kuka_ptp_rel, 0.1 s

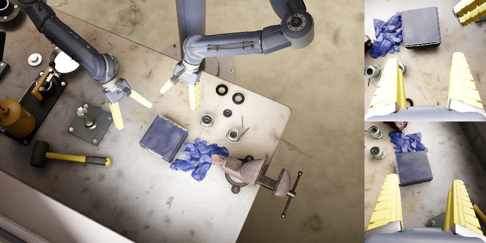R joints 92 42 -108 101 -122 34 16, 706 -126 148, 51 51 -69, 74 -67 5, 110. L joints 92 27 -108 116 -153 74 58, 606 26 124, 52 -24 -82, -42 -91 0, 110. Camera 1216 181 1541, -34 -9 -93, -12 99 -5

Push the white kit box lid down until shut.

R: PTP_REL {A1 0.01, A2 0.05, A3 0.01, A4 0.07, A5 -0.05, A6 0.01, A7 0.04}
L: PTP_REL {A1 0.02, A2 -0.02, A3 0.00, A4 0.04, A5 -0.03, A6 0.06, A7 0.02}
